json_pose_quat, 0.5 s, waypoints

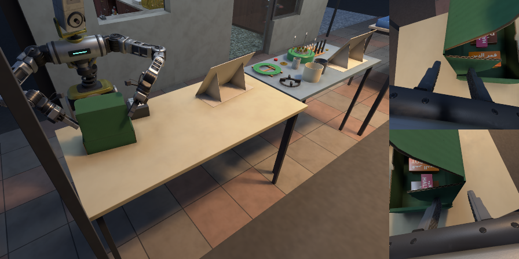R 529 -130 186, 30 61 -74, 93 -3 36, 50. L 558 128 187, 16 -66 -73, -91 18 -37, 51. Base. Camera 1600 -56 881, -69 37 -62, 48 88 -1
{"right": {"position": [0.529, -0.130, 0.186], "rotation": [0.100, -0.626, -0.689, -0.350], "gripper": 0.050}, "left": {"position": [0.558, 0.128, 0.187], "rotation": [0.137, 0.540, -0.757, 0.341], "gripper": 0.051}, "base": [0.000, 0.000, 0.000]}

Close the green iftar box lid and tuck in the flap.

{"right": {"position": [0.491, -0.117, 0.183], "rotation": [0.074, -0.535, -0.765, -0.351]}, "left": {"position": [0.518, 0.124, 0.185], "rotation": [0.111, 0.441, -0.822, 0.344], "gripper": 0.050}}
